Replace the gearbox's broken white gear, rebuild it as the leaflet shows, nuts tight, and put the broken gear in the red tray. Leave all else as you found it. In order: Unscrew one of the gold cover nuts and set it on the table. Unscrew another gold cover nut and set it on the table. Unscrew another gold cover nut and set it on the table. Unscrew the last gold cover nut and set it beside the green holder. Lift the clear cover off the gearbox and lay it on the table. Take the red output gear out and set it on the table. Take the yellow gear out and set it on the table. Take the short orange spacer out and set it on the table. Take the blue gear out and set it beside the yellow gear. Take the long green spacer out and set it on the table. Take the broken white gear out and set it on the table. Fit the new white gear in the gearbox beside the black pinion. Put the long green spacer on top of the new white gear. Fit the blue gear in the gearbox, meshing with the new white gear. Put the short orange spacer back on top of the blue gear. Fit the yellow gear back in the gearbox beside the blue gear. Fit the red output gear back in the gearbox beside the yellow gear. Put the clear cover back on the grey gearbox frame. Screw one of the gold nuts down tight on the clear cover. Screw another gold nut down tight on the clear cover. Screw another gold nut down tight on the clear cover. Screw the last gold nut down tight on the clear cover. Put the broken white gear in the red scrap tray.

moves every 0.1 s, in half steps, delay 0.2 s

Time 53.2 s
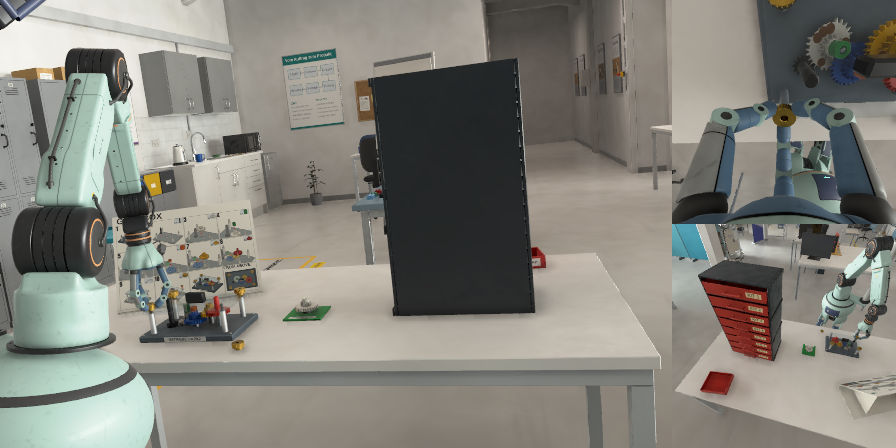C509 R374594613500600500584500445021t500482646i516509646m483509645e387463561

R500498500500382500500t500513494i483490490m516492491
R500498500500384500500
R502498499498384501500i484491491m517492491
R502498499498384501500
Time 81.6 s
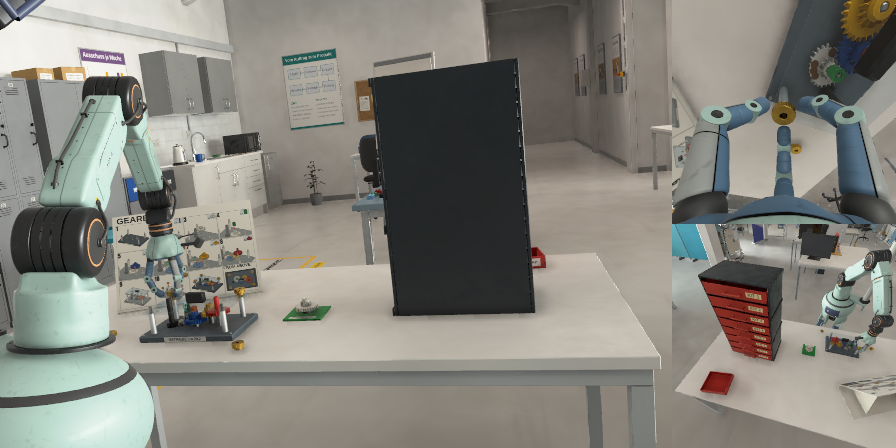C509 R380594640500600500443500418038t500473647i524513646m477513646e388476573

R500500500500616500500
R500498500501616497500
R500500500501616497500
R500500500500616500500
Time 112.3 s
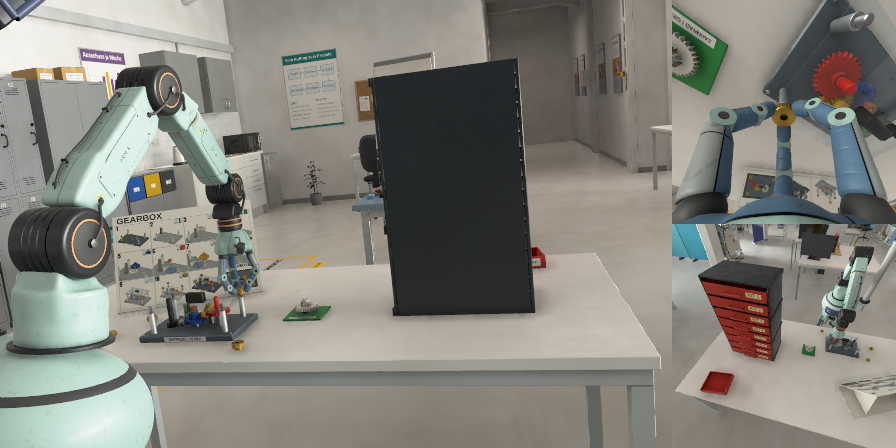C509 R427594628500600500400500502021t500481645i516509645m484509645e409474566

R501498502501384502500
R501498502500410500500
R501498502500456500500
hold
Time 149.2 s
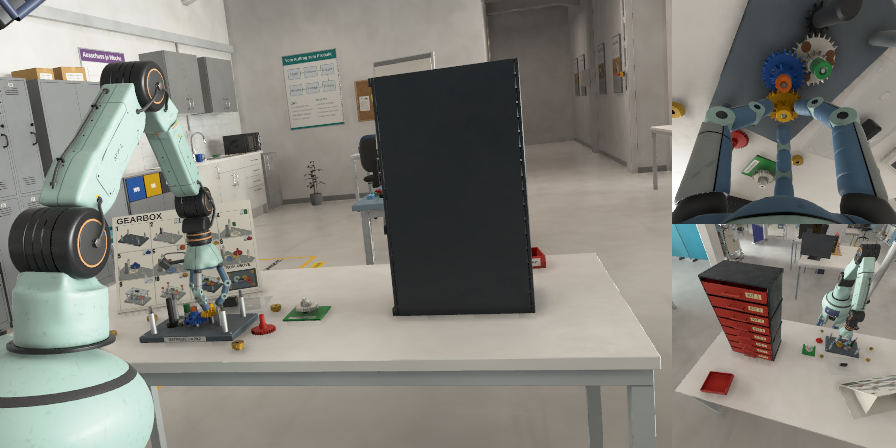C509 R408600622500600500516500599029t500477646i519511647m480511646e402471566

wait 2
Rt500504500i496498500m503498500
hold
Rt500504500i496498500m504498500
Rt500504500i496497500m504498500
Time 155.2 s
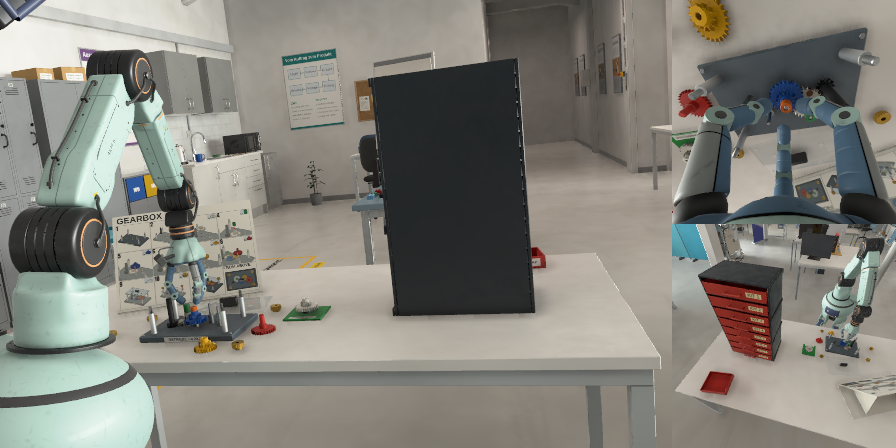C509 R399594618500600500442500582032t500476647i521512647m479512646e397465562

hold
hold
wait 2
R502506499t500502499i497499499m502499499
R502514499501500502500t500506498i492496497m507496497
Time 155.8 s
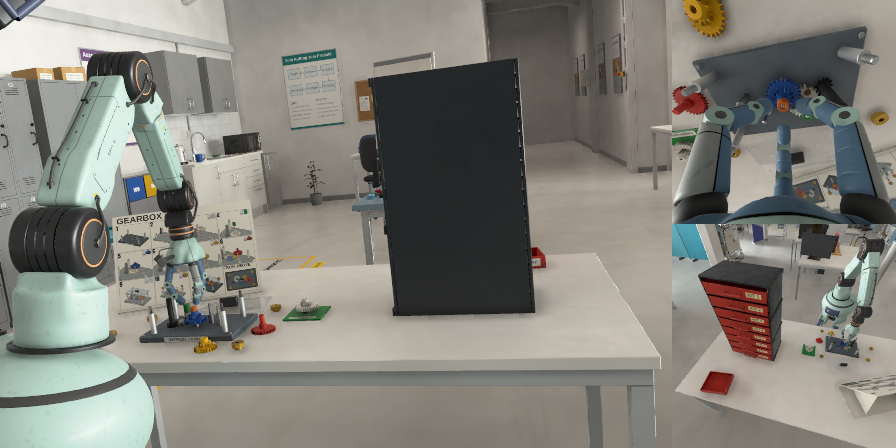C509 R399595619500600500441500581032t500476647i521512647m479512646e397466562

R500520500t500502499i497499499m502499499
R499520498t500504499i494497498m505497499
R500512500t500499501i501500501m499501501
R500506500t500503499i496497498m504498499
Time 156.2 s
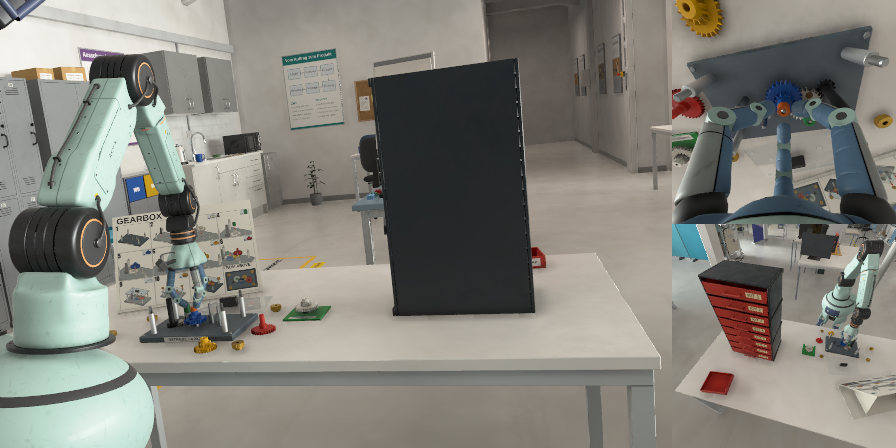C509 R399598618499600500441500581023t500480645i516510645m483510645e398467564

Rt500498501i504502502m497502502
R500502500
hold
hold
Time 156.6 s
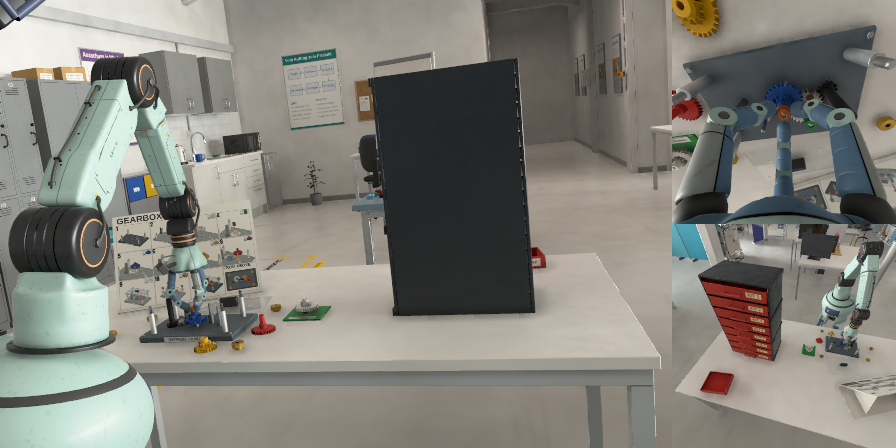C509 R399599618499600500441499581024t500480646i517510646m483510646e398468565

hold
Rt500511500i491495500m510495500
Rt500502499i496498498m504498498
Rt500503500i496498500m504498500
Ri496498500m504497500
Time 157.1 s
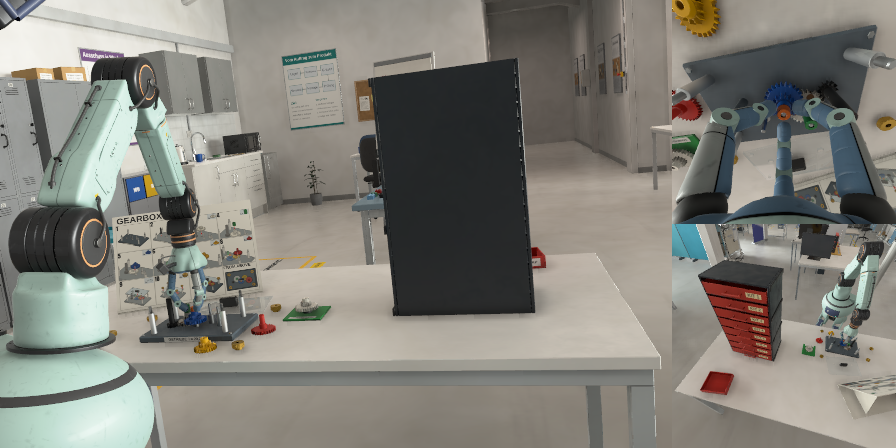C509 R399599618499600500441499581016t500485646i514508647m487508647e398468565

Rt500499501i497498501m503498501
Ri496498500m504498500
Rt500504498i495497497m505497497
Rt500509497i490495494m510494494
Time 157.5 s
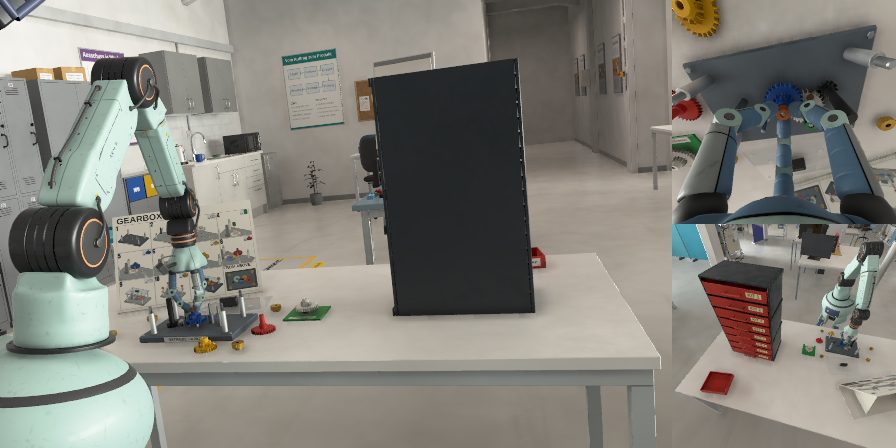C509 R399599619499600500441499581014t500483647i512507647m488507647e398468565

Rt500511495i487492491m513492491
hold
R501492497m512494492
R501478497m512494493
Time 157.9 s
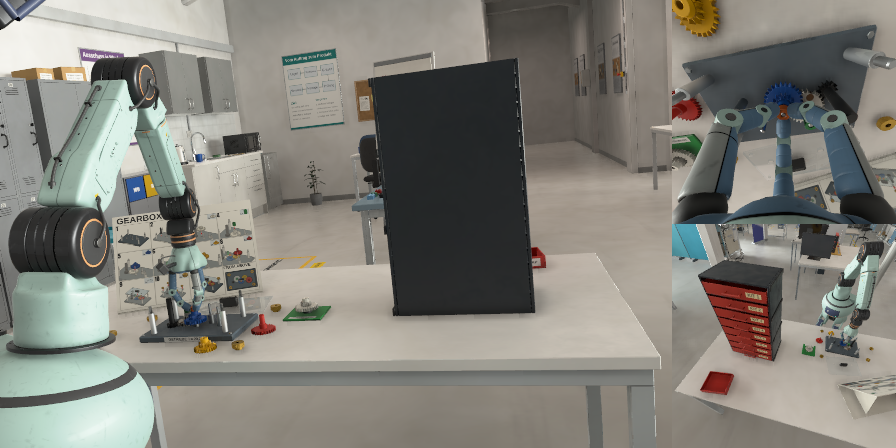C509 R399599619499600500441499581010t500486646i511507646m489506646e398468565

R493472492500502500500
R479474484500504500500
R464482472500506500500
R449488460500508500500
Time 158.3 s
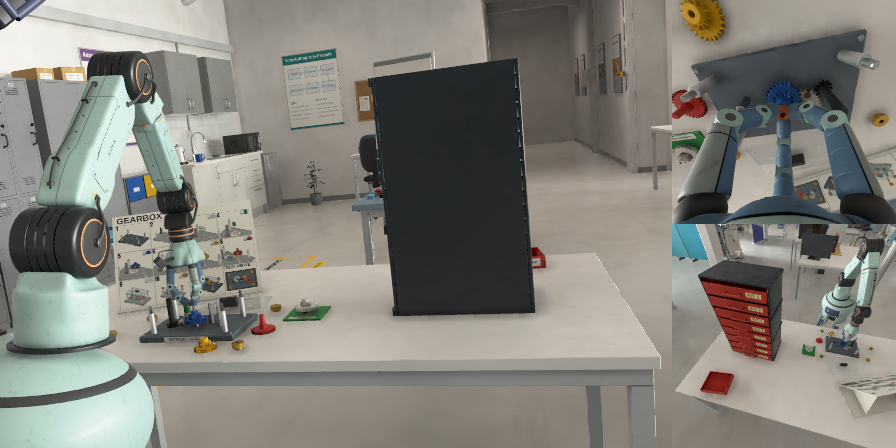C509 R398595617499600500442499582010t500486646i511507646m490506646e398466562

R435494450500508500500
R429502444500510500500
R430514446500510500500
R437528451498510501500
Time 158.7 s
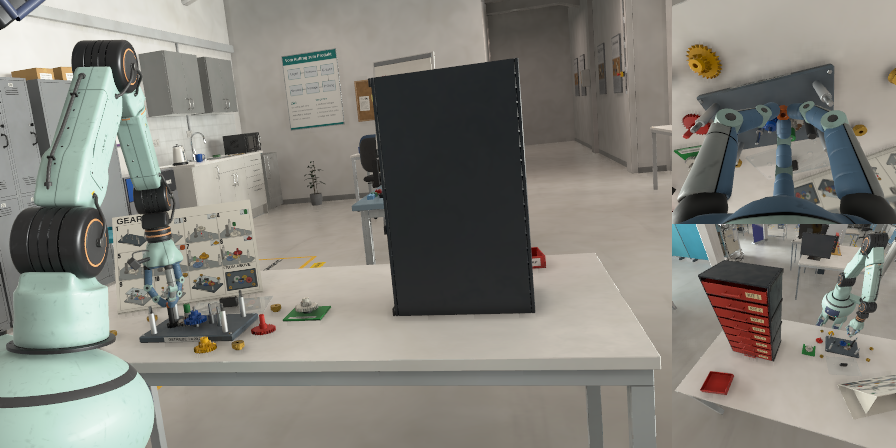C509 R386593607500600501447499585010t500486646i511507646m490506646e393460557

R450544462498508501500
R466560473500508500500
R478564482501508502500
R488556491499508503500
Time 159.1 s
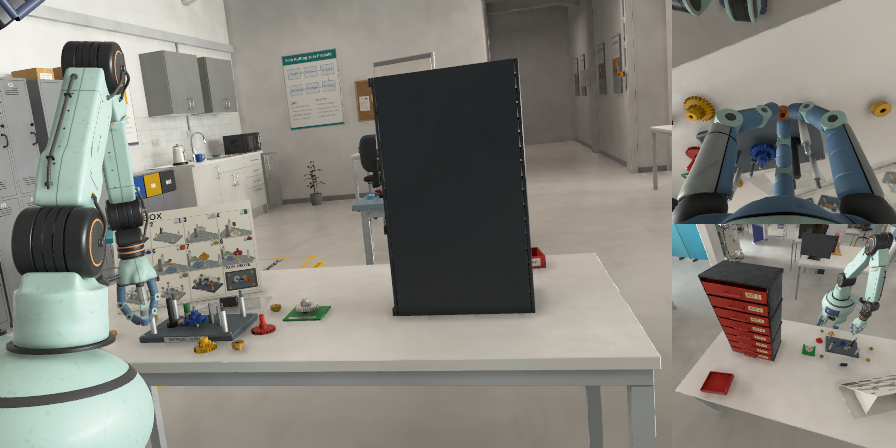C509 R374601597500600500454500589010t500486646i511507646m490506646e387460557

R495544496
R500530500i489493493m512495493
R500518500
R500508500
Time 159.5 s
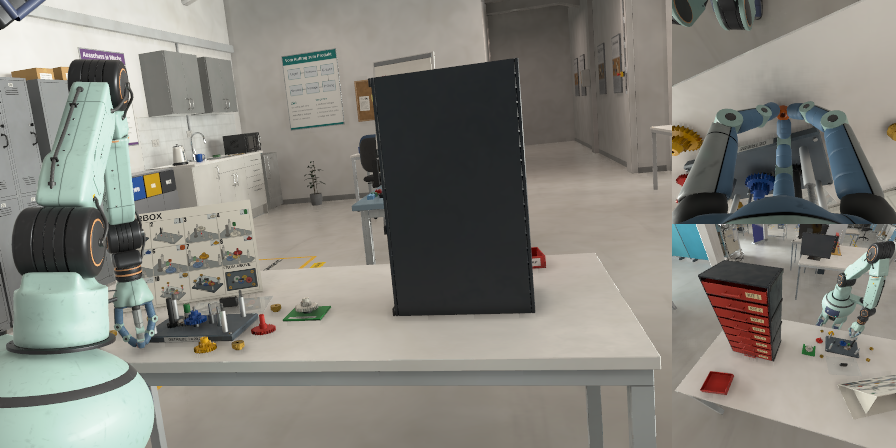C509 R371612596499600500458500591010t500486646i511507646m490506646e385468566

hold
hold
Rt500507496i491494495m508496495
Rt500502499i497498499m503498499
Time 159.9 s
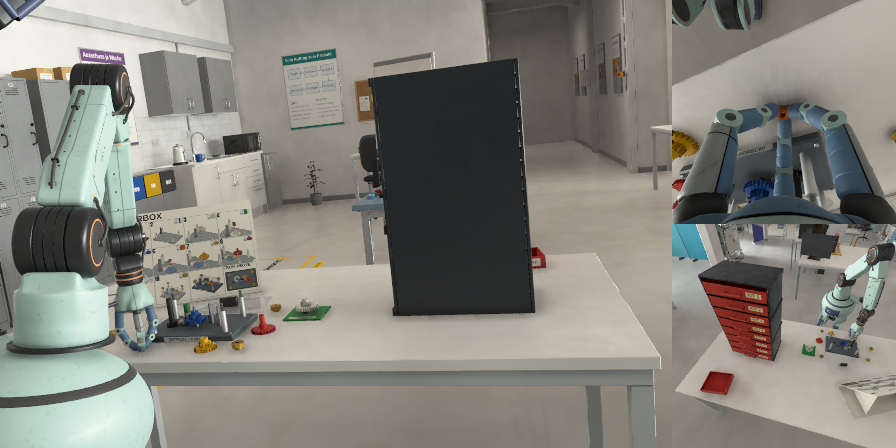C509 R371614596499600500458500591010t500486646i511507646m490507645e385469568

Rt500499500i501501500m499500500
Rt500497500i503502500m498502500
R500502500t500495500i504502499m496503499
Rt500492500i508504500m492505500
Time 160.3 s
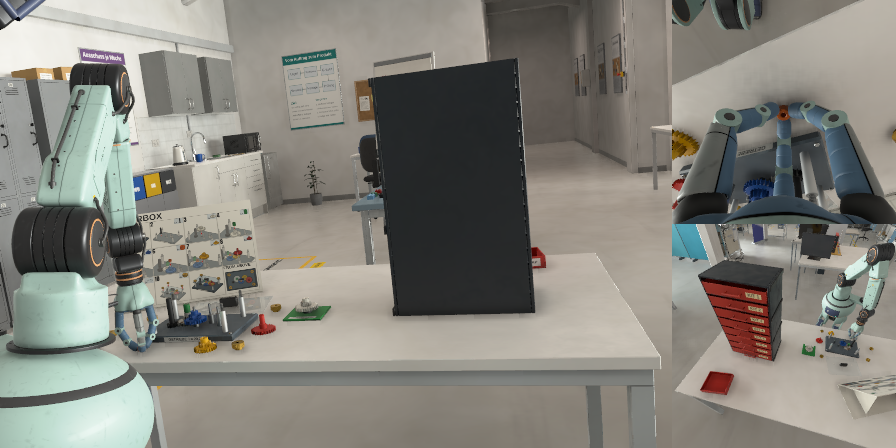C509 R371614596499600500457500591014t500484646i513508646m488507646e385469568

Rt500495501i506503501m493503501
Rt500496501i504502501
R500498500t500498501m497501501
R500494500t500498501
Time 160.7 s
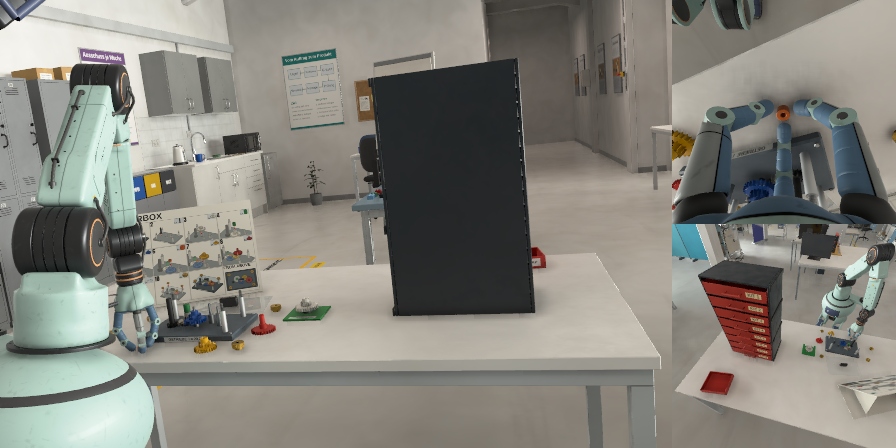C509 R371614596499600500457500591027t500478646i518511646m482511646e385469568

R500486500
R504466502500494500500t500501500
R508448507500486500500
R523436517500482500500
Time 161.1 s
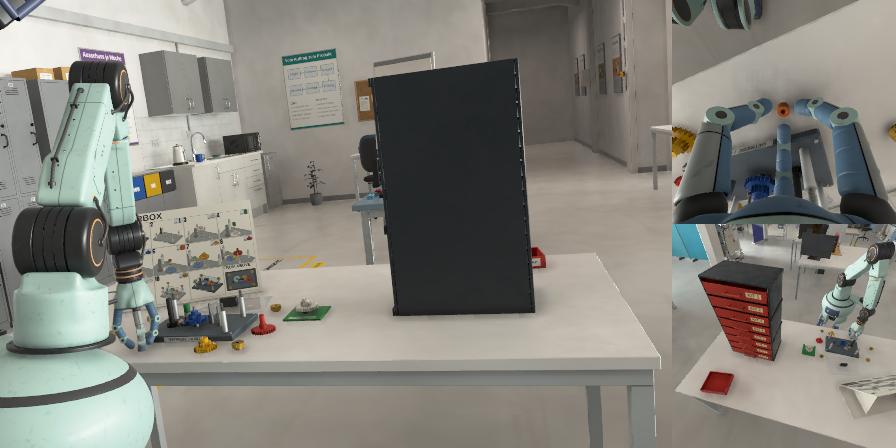C509 R371611596499600500457500590030t500476647i519511646m480512647e385468567

R540436530500478500500
R561452546500476500500
R575472559499474498500
R577488562499474498500
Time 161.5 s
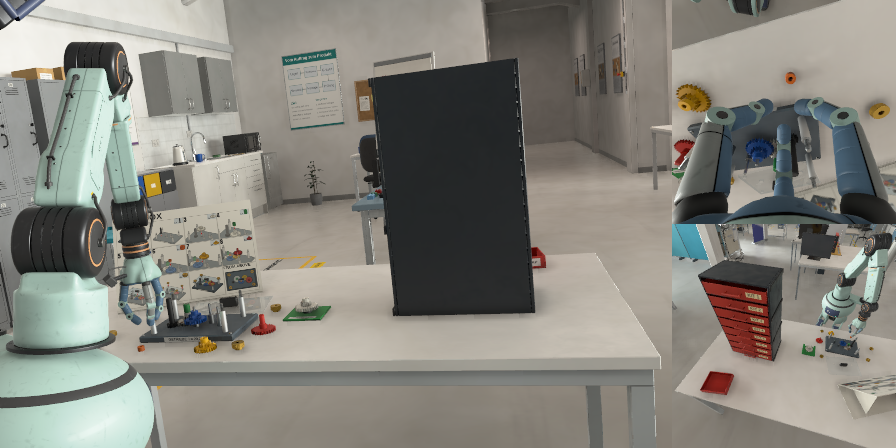C509 R380597602499600501442499581030t500477647i519511646m480512647e390460557

R571498556500478500500
R558502545502482499500
R543500535502486499500
R526500522499492498500
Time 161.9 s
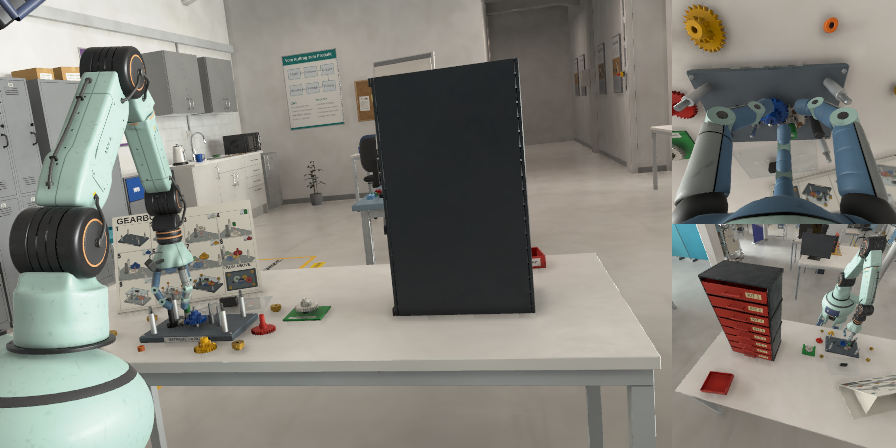C509 R395595615499600500429499570030t500477647i519511646m480512647e396464561

R515500510501496497500
R506500503502498499500
hold
hold
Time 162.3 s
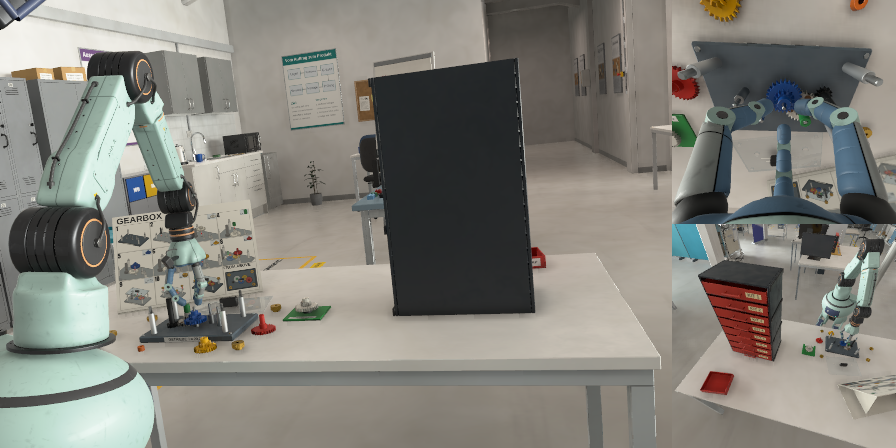C509 R399595618500600500426499567030t500477647i519511646m480512647e398466562

hold
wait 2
R498510501t500499500i501501500
R498522501499500498500
R498530501
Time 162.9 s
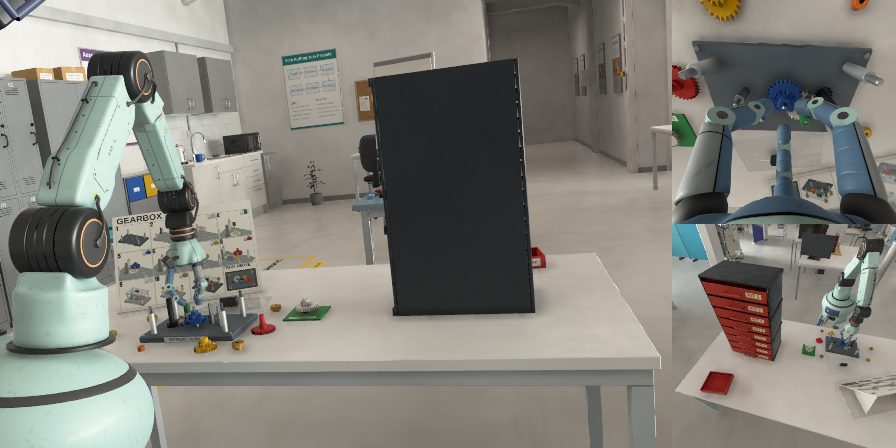C509 R399596618499600501426499567030t500477647i519512647m480512647e398466562

R501530502i501500500
R500522500
R500510500
R500504500
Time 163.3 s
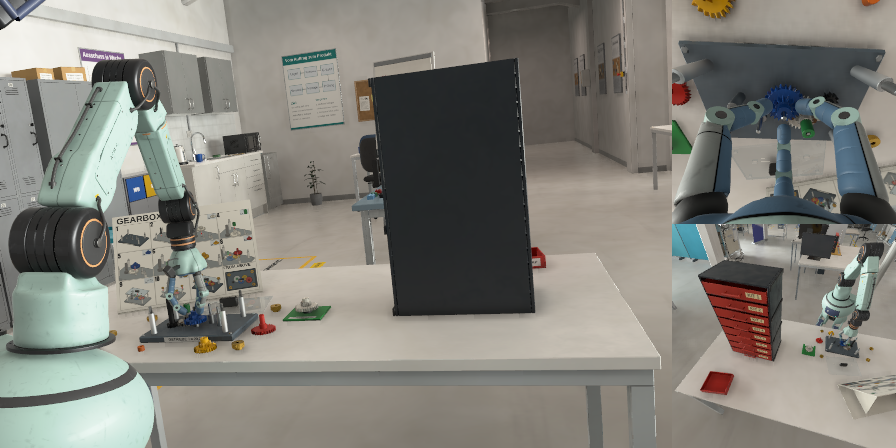C509 R399602618500600500426500567031t500476647i520512647m480512647e398469566

R500502500
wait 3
Rt500505500i496498500m504498500
hold
Rt500505500i496497500m504497500
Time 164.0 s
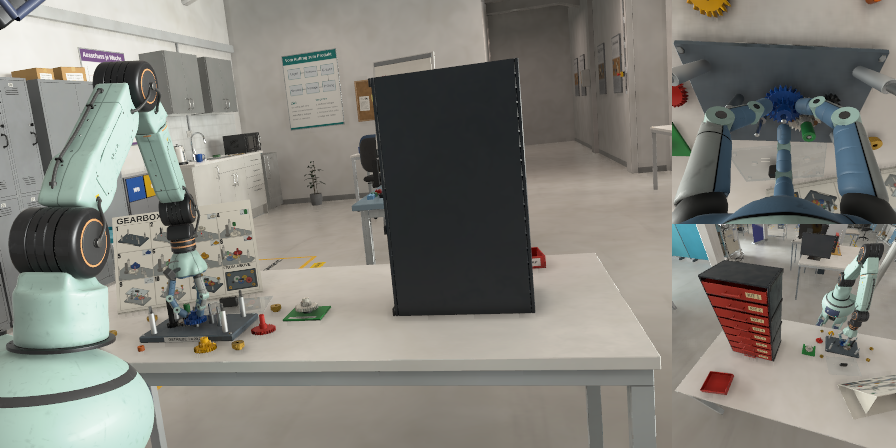C509 R399603618500600500426500567031t500476647i521512647m480512647e398470566

Rt500506500i496497500m504497500
Rt500500499i496497500m501500500
Ri495497500
Rt500498500i495497500
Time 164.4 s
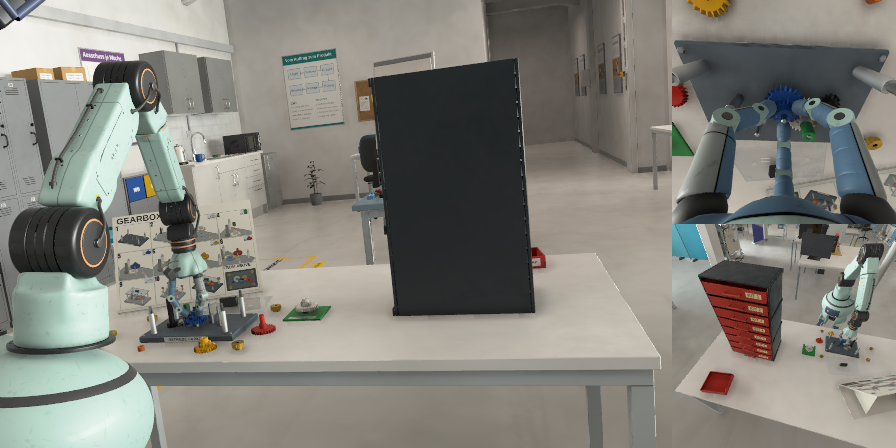C509 R399602618500600500426500567022t500482647i517509647m483509647e398470566

Ri494497499
Rt500501500i496498498m504498499
Rt500506498i490495495m509495496
Rt500510496i486492492m514492493
R502504499t500510495i484491491m514492492
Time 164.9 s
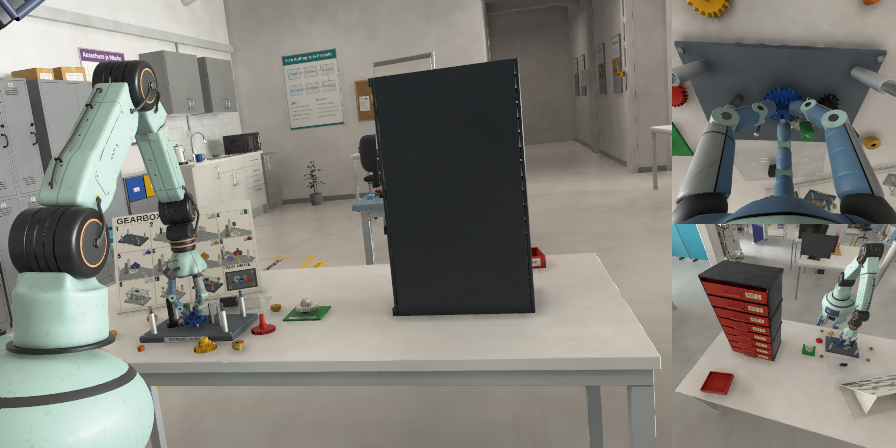C509 R399602618500600500426500567019t500481647i514508648m484509647e398470566

R502494499
R502478499
R502460499t500508496
R502444499
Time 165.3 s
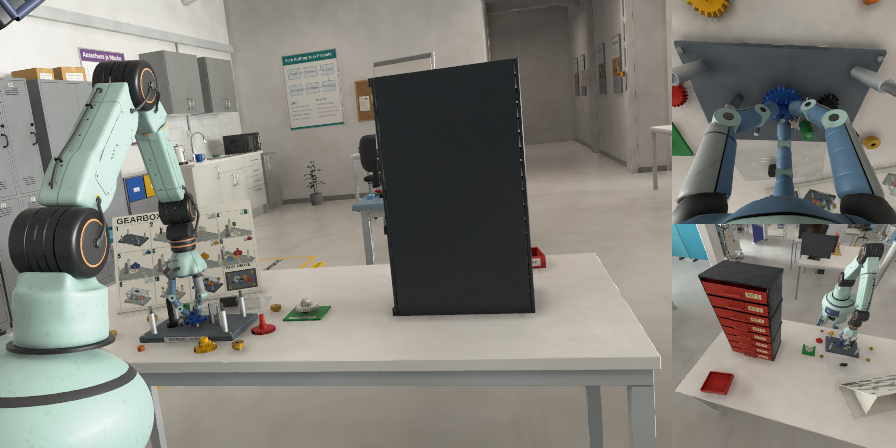C509 R399602618500600500426500567017t500484645i514507647m485509647e398469566

R499446489
R495460471
R489476449t500507497i486493493m512493494
R482488425
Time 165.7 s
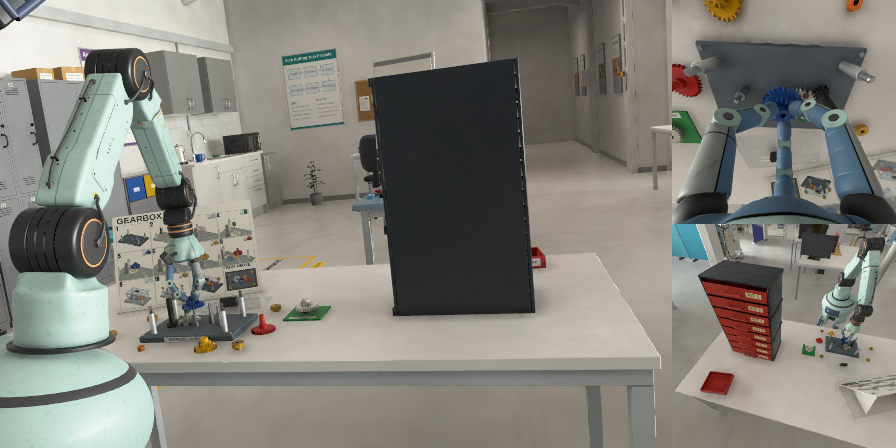C509 R399591616500600500426500567016t500484646i513507647m485509646e397462558

R479504415
R478520418i486493492m513492493
R482540432498502501500
R488560451
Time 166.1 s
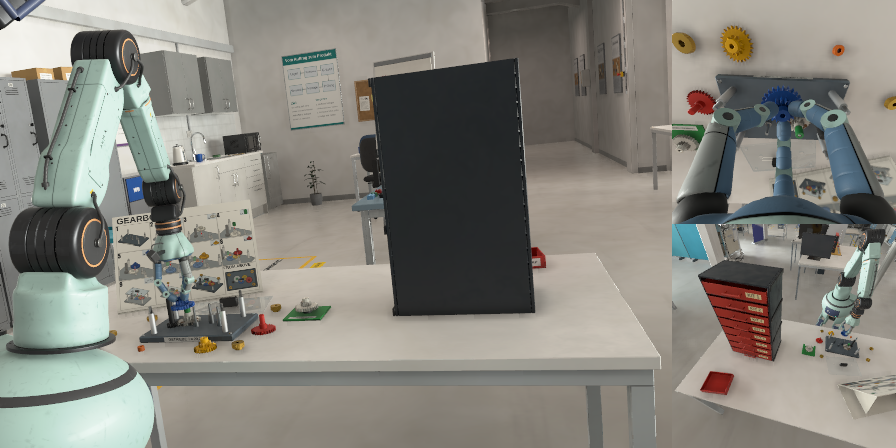C509 R396589602500600501426500567016t500484646i513507648m485509647e396456550

R492568470t500506497i488494493m511494494
R496564484t500507496i487493492m513493493
R499550494t500508496i485492491m514492492
R499532498t500509496
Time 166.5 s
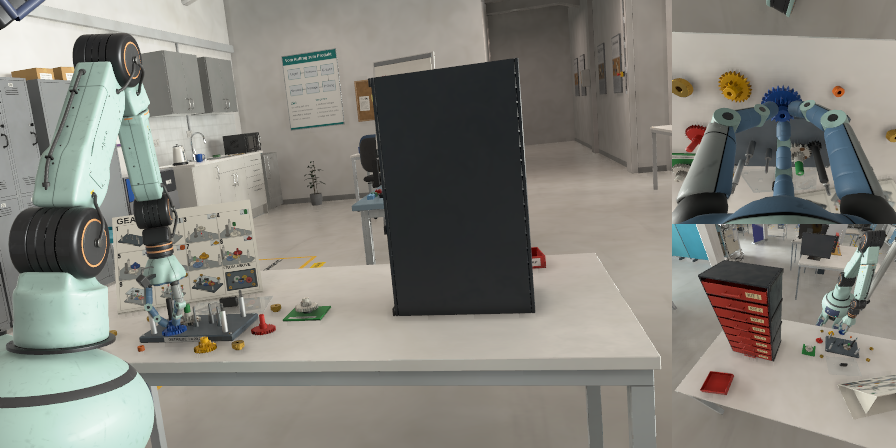C509 R393601591500600500427500568016t500484646i513507647m485508647e396459554

R500518500
R500508500
hold
hold
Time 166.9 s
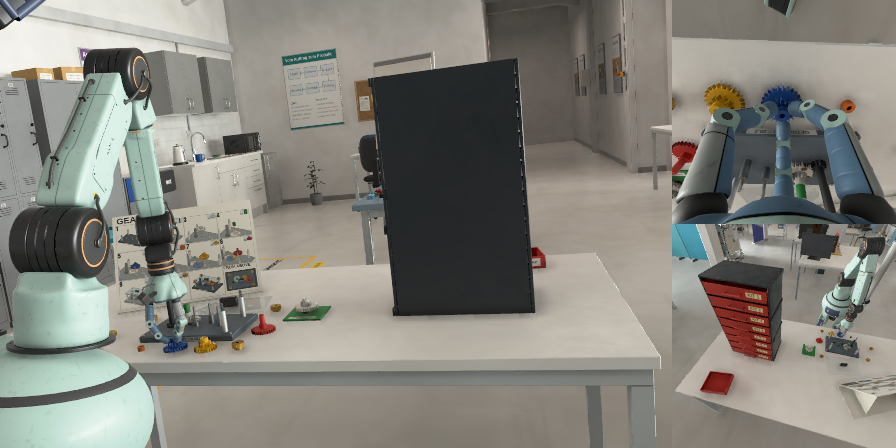C509 R393609590500600500427500568017t500483646i513506647m485508646e397464561

Rt500508496i487494492m513494493
Rt500502499i496499496m505498497
Rt500494500i505505499m496503499
Rt500492501i509506500m493505500
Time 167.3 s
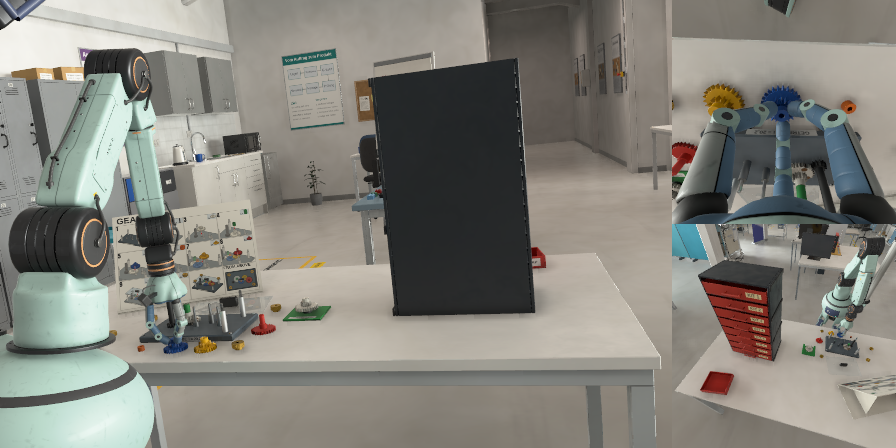C509 R392609590500600500427500568017t500483646i513506647m485508646e397464561

Rt500492501i510506501m492505501
Rt500496501i506503501m495503501
Rt500499500i502501500
hold
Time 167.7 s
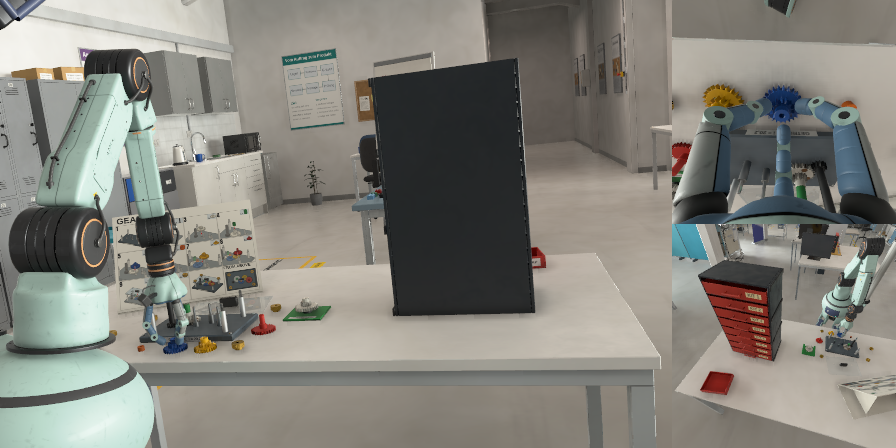C509 R392609590500600500427500568034t500475647i521512646m478512646e397465561

R500498500
R500492500
R500480500500506500500
R501464502500514500500
R500446509500522500500
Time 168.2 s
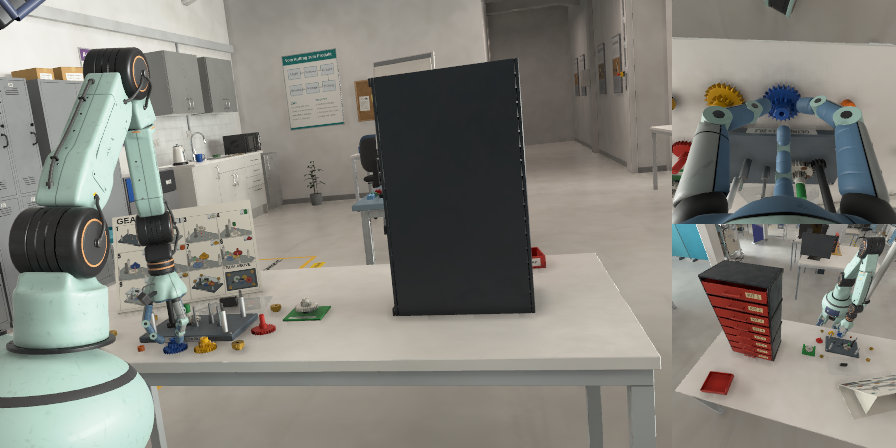C509 R393608590500600500427500568035t500475646i522512646m478513646e397464560

R499434519500528500500
R500434532500532500500
R501442550500534500500
R502456568500534500500
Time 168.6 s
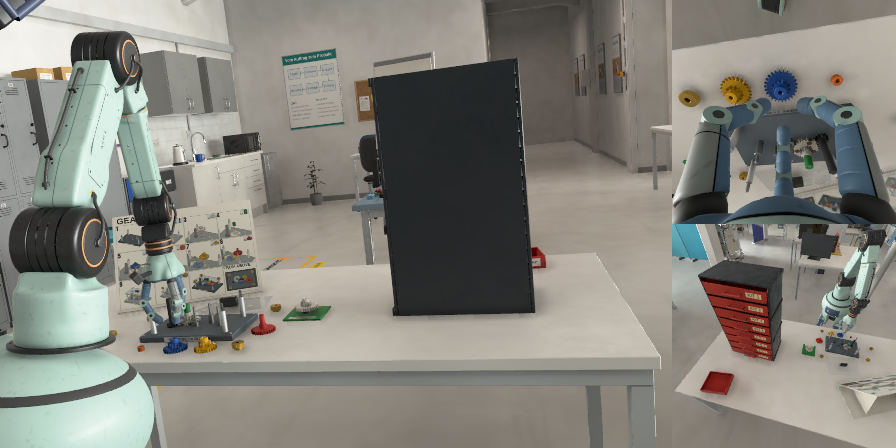C509 R392595593500600500441500580035t500475646i522512646m478513646e396457552

R502476577498534501500
R503490581500534500500
R502498584500532500500
R501506575500530500500
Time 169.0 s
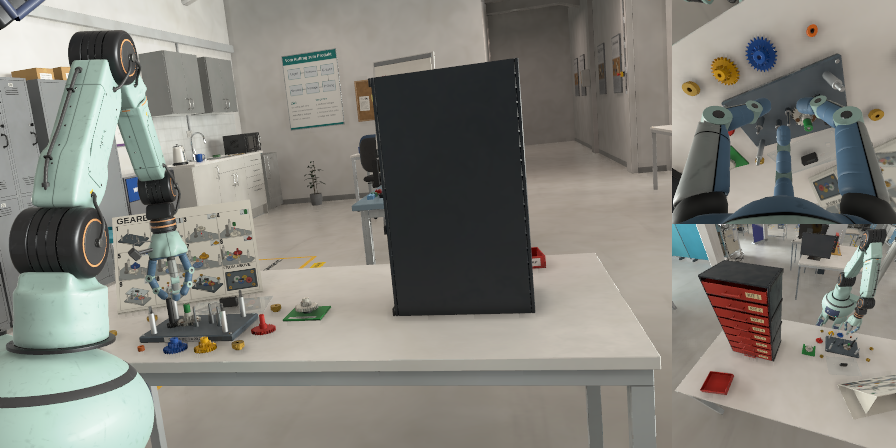C509 R393587608500600500464500593035t500475646i522512646m478513646e395457551

R501516562502528499500
R501524546502524499500
R501532527502518499500
R501528511502512499500
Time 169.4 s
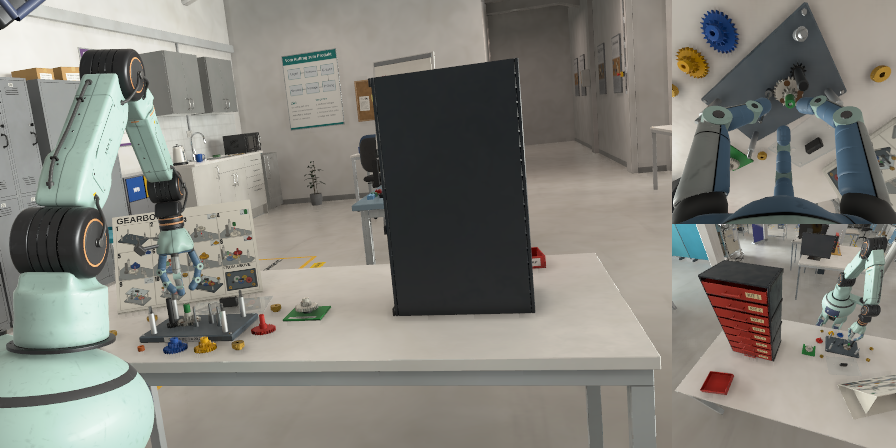C509 R393590624500600499488501599035t500475646i522512646m478513646e394466563

R502518503503508501500
R500508500
hold
R500500500500500500500
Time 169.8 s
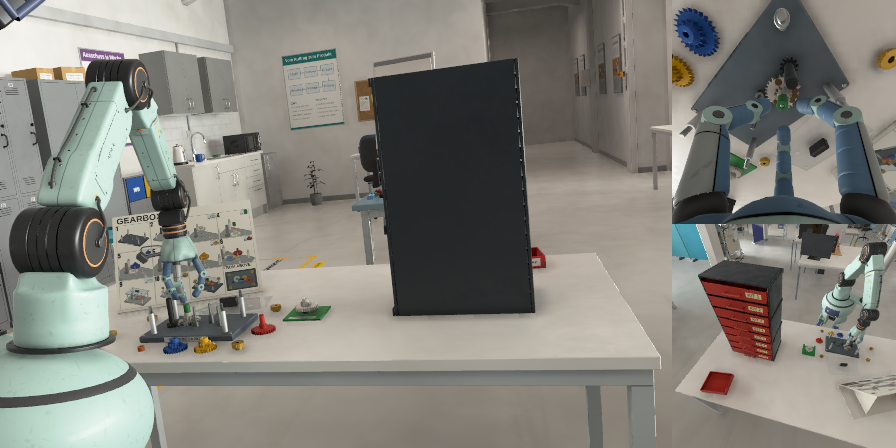C509 R393594626500600500494500600035t500475646i522512646m478513646e394469566

hold
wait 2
R500510500t500501500i498499500m502499500
R500520500t500505499i494497498m507497498
R499524498499500498500t500501500i498499500m502499500
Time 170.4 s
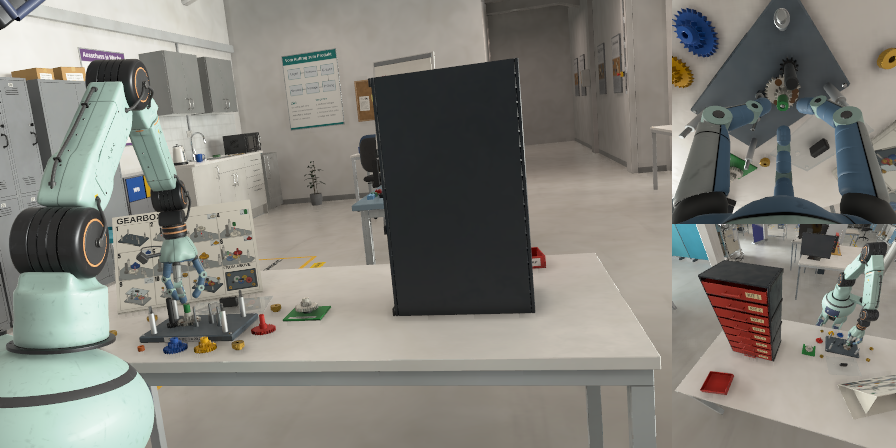C509 R393595626500600500494500600035t500475646i522512646m478513646e395469566

R499524498t500505499i494497498m506497498
R499518498t500501500i499500500m501500500
R500510500t500505499i494497498m506497498
Rt500501500i500500501m500499500
